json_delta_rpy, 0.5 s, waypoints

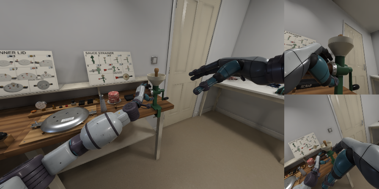R 606 -232 1169, 40 73 -55, 91 -38 16, 119, tips 21 -13 152, 30 130 154, 6 130 155. L 935 -111 995, 67 -66 -32, -59 -23 -77, 72, tips 22 -12 153, 30 -104 154, 6 -104 155. Base. Head -4 23. Camera 271 -6 1264, 92 -6 -39, -7 -100 0

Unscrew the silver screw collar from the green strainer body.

{"right": {"position": {"x": -0.1, "y": -0.1, "z": 0.0}}, "left": {"position": {"x": 0.3, "y": 0.6, "z": -1.5}, "rotation": {"roll": 5.0, "pitch": -15.0, "yaw": -0.5}, "index": {"index_x": 0.2, "index_y": -0.7, "index_z": 0.0}, "middle": {"middle_x": 0.0, "middle_y": -0.4, "middle_z": -0.8}}}
